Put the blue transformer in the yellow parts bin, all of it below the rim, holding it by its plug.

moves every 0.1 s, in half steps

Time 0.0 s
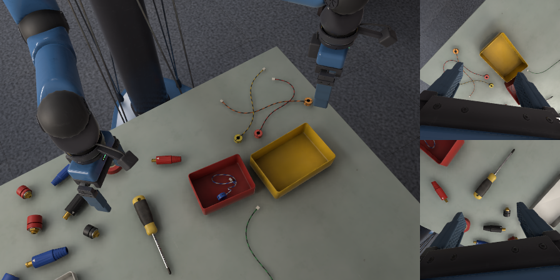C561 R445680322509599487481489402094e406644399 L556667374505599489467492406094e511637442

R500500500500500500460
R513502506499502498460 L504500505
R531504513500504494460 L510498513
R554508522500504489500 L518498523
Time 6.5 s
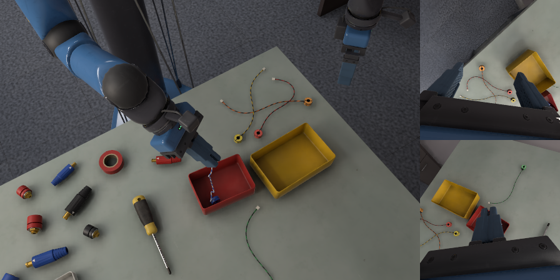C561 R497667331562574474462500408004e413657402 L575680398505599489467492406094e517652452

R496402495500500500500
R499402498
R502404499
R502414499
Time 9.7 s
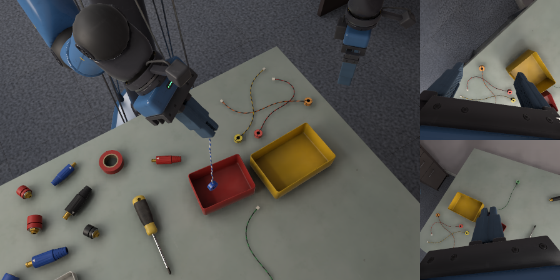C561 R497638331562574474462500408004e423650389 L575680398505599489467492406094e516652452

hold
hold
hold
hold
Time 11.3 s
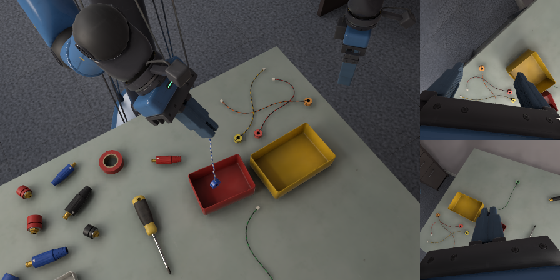C561 R497638331562574474462500408004e423650389 L575680398505599489467492406094e516652452

hold
hold
hold
hold
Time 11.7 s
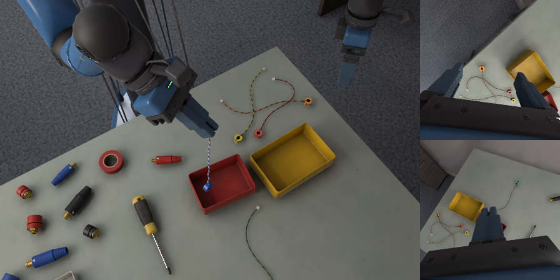C561 R497638331562574474462500408004e423650389 L575680398505599489467492406094e516652452

hold
hold
hold
hold
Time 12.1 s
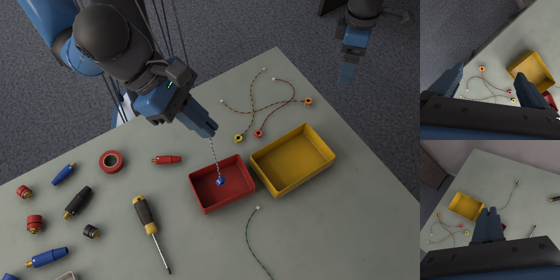C561 R497638331562574474462500408004e423650389 L575680398505599489467492406094e516652452

hold
hold
hold
hold
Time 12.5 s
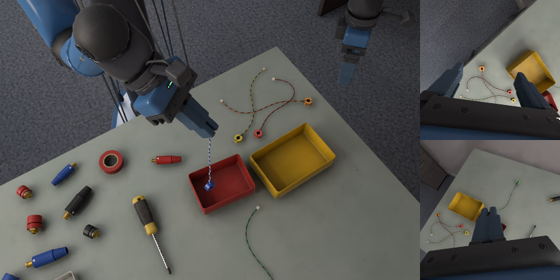C561 R497638331562574474462500408004e423650389 L575680398505599489467492406094e516652452

hold
hold
hold
hold
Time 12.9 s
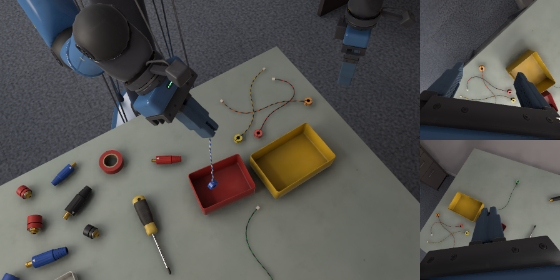C561 R497638331562574474462500408004e423650389 L575680398505599489467492406094e516652452

hold
hold
hold
hold
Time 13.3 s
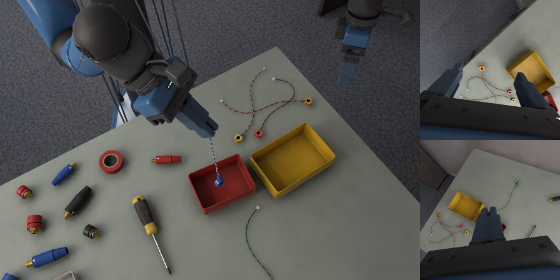C561 R497638331562574474462500408004e423650389 L575680398505599489467492406094e516652452

hold
hold
hold
hold
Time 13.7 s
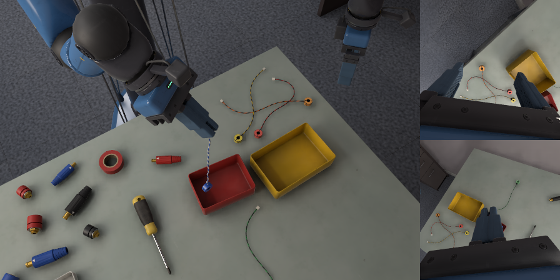C561 R497638331562574474462500408004e423650389 L575680398505599489467492406094e516652452

hold
hold
hold
hold
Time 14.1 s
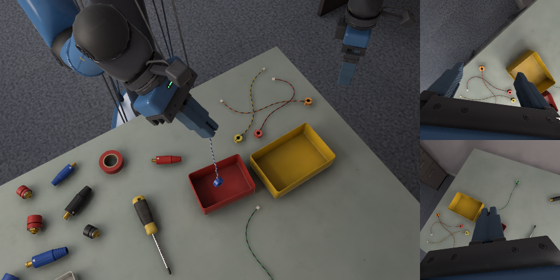C561 R497638331562574474462500408004e423650389 L575680398505599489467492406094e516652452

hold
hold
hold
hold
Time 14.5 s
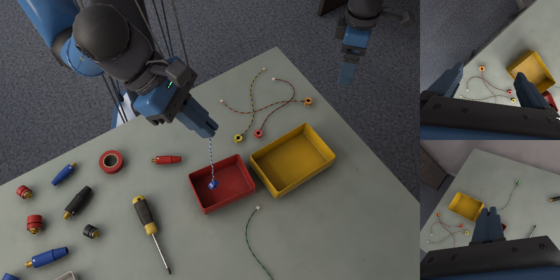C561 R497638331562574474462500408004e423650389 L575680398505599489467492406094e516652452

hold
hold
hold
hold
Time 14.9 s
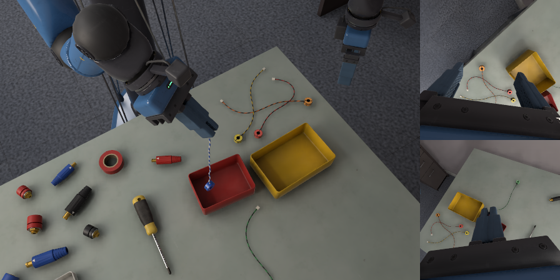C561 R497638331562574474462500408004e423650389 L575680398505599489467492406094e516652452

hold
hold
hold
hold
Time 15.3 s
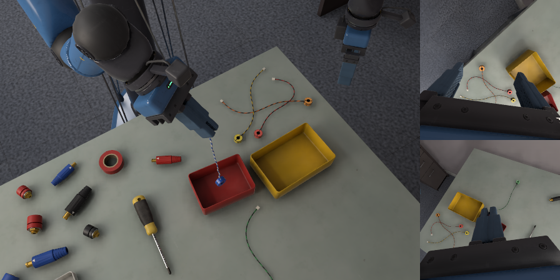C561 R497638331562574474462500408004e423650389 L575680398505599489467492406094e516652452

hold
hold
hold
hold
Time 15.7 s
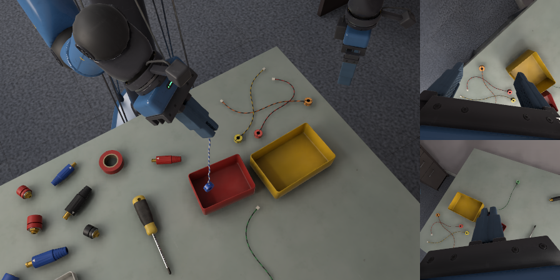C561 R497638331562574474462500408004e423650389 L575680398505599489467492406094e516652452

hold
hold
hold
hold
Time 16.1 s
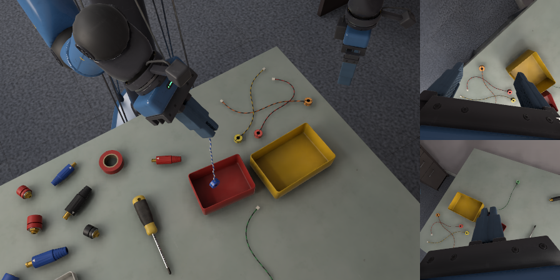C561 R497638331562574474462500408004e423650389 L575680398505599489467492406094e516652452

hold
hold
hold
hold
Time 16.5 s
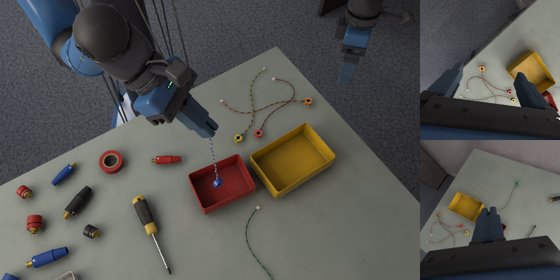C561 R497638331562574474462500408004e423650389 L575680398505599489467492406094e516652452

hold
hold
hold
hold
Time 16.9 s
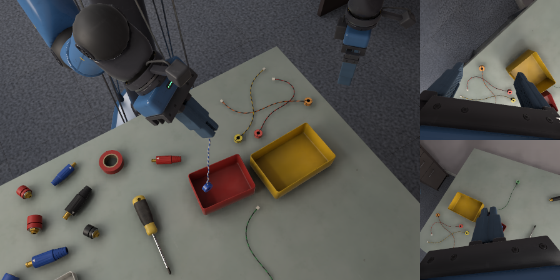C561 R497638331562574474462500408004e423650389 L575680398505599489467492406094e516652452

hold
hold
hold
hold
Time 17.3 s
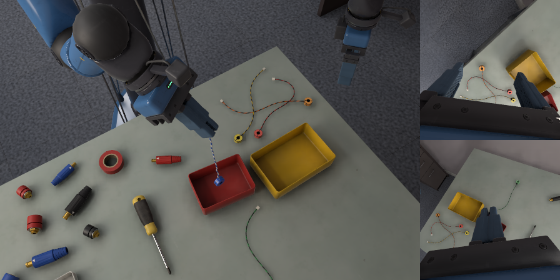C561 R497638331562574474462500408004e423650389 L575680398505599489467492406094e516652452

hold
hold
hold
hold
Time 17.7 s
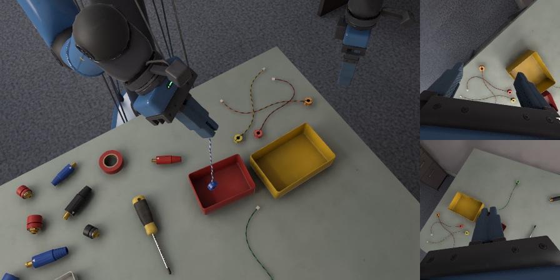C561 R497638331562574474462500408004e423650389 L575680398505599489467492406094e516652452

hold
hold
hold
hold
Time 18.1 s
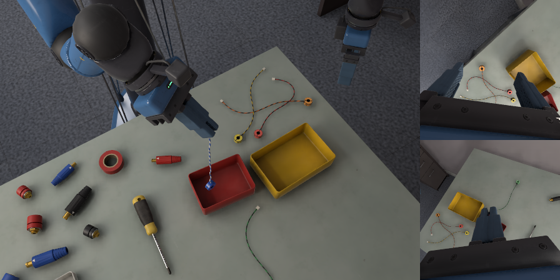C561 R497638331562574474462500408004e423650389 L575680398505599489467492406094e516652452

hold
hold
hold
hold
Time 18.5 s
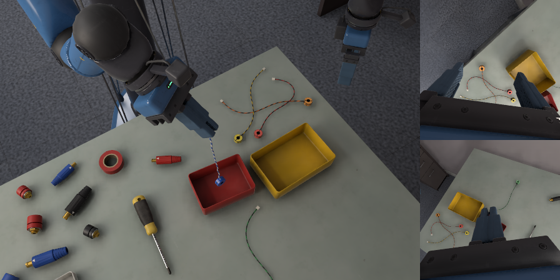C561 R497638331562574474462500408004e423650389 L575680398505599489467492406094e516652452

hold
hold
hold
hold
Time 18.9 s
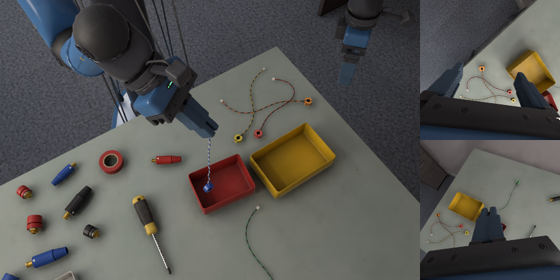C561 R497638331562574474462500408004e423650389 L575680398505599489467492406094e516652452

hold
hold
hold
hold
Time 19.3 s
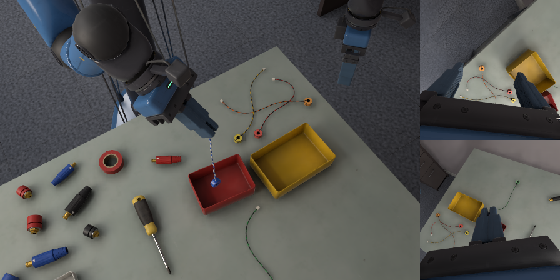C561 R497638331562574474462500408004e423650389 L575680398505599489467492406094e516652452

hold
hold
hold
hold
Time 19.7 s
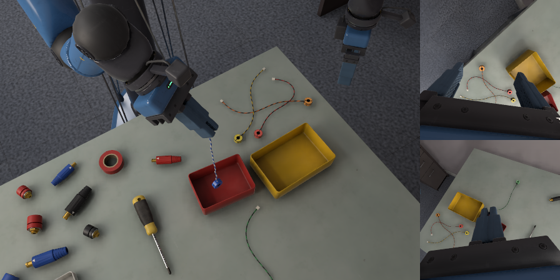C561 R497638331562574474462500408004e423650389 L575680398505599489467492406094e516652452

hold
hold
hold
hold
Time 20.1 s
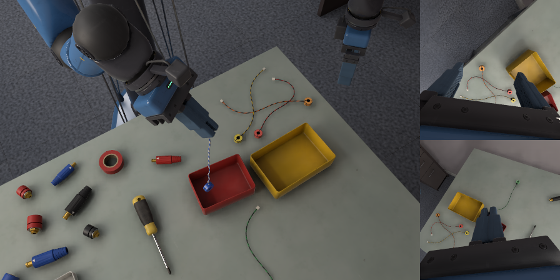C561 R497638331562574474462500408004e423650389 L575680398505599489467492406094e516652452

hold
hold
hold
hold
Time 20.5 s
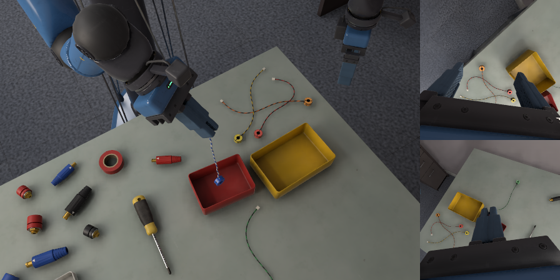C561 R497638331562574474462500408004e423650389 L575680398505599489467492406094e516652452

hold
hold
hold
hold
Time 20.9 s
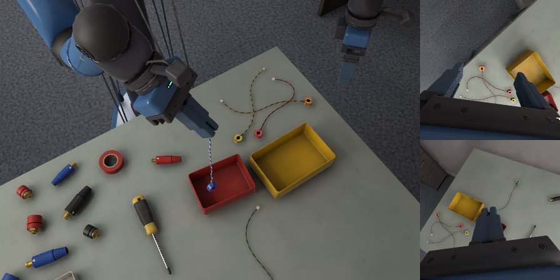C561 R497638331562574474462500408004e423650389 L575680398505599489467492406094e516652452

hold
hold
hold
hold
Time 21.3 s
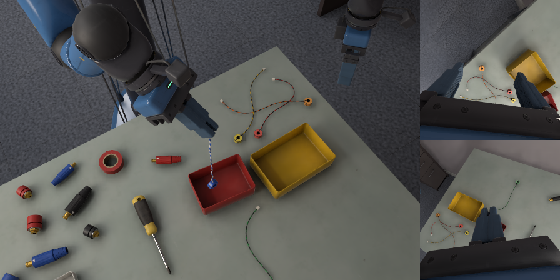C561 R497638331562574474462500408004e423650389 L575680398505599489467492406094e516652452

hold
hold
hold
hold
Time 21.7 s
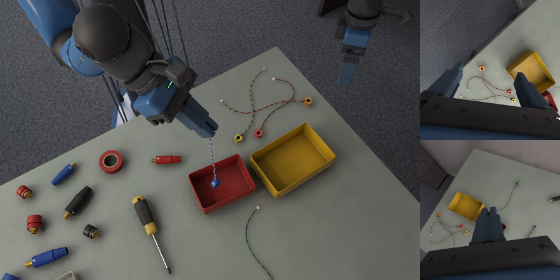C561 R497638331562574474462500408004e423650389 L575680398505599489467492406094e516652452

hold
hold
hold
hold
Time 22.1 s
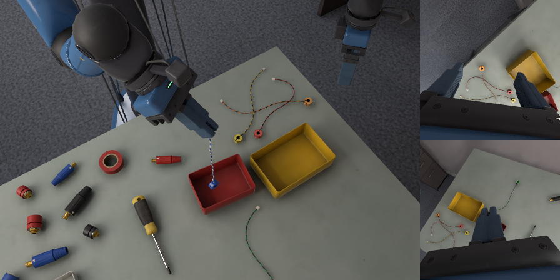C561 R497638331562574474462500408004e423650389 L575680398505599489467492406094e516652452

R506500504
R514500507500498500500
R523498510500496500500
R532498515500496500500
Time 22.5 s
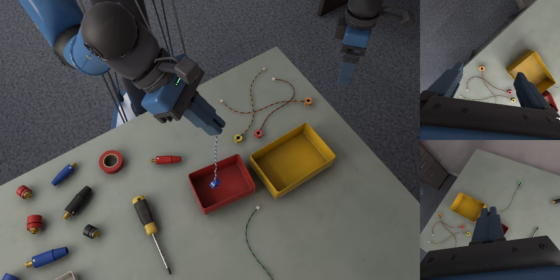C561 R501638332562574476463500407004e425649390 L575680398505599489467492406094e516652452

R540500521500496500500
R546500523500494500500
R553498526500492500500
R563498529500490500500
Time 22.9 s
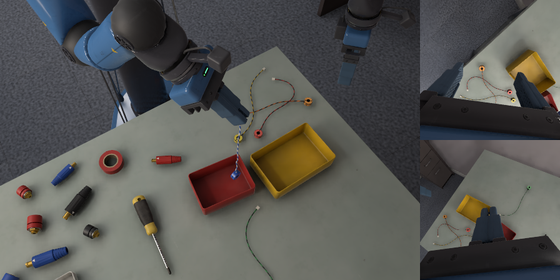C561 R512638338563575479468500405004e430647390 L575680398505599489467492406094e516652452

R572500534500490500500
R577500538499490498500
R580498539499490498500
R579498537500490500500
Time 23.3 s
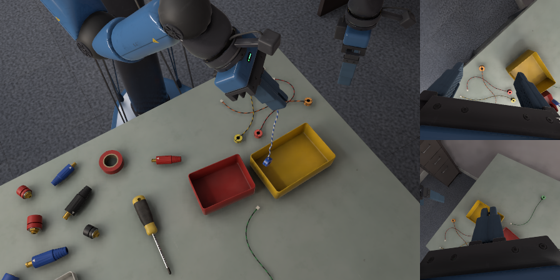C561 R530638346565574484476500403004e438644392 L575680398505599489467492406094e516652452

R579498537500488500500
R579498537499488498500
R572498536499490498500
R564500533500492500500
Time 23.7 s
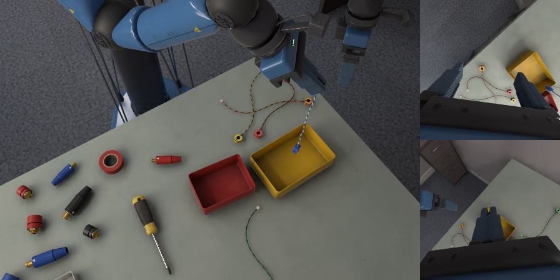C561 R547638354566574489484500401004e447638393 L575680398505599489467492406094e516652453

R556498527502492499500
R548500524501494497500
R540520519499494498500
R533542517
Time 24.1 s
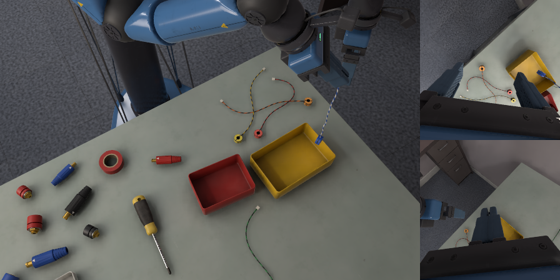C561 R557641359567574492489500401004e453633394 L575680398505599489467492406094e516652453

R524556512500496500500
R516564509
R509568505
R500568500
